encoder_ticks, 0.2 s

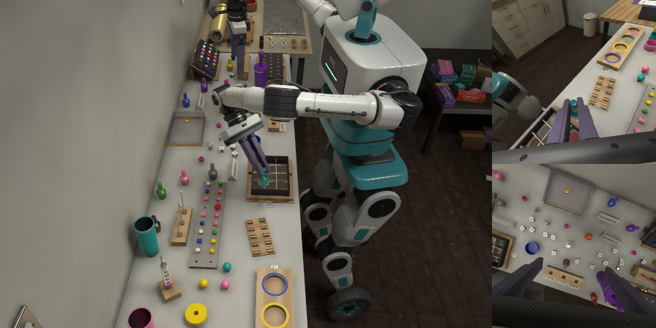R joints 124 71 -108 115 -74 98 -137, 379 -340 262, 0 0 -100, 0 -100 0, 128. L joints 101 -1 -121 77 -62 108 10, 373 131 147, -37 61 -70, 85 52 1, 14. Torso joints 386. Base. Camera 578 1018 1029, -12 -72 -69, -99 17 0
3461,2860,816,3359,1202,3168,493,128,3197,2041,668,2924,1339,3271,2167,14,386,0,0,2048

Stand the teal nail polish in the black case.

3461,2860,816,3359,1202,3167,493,128,3165,2035,682,2899,1404,3252,2280,0,386,0,0,2048
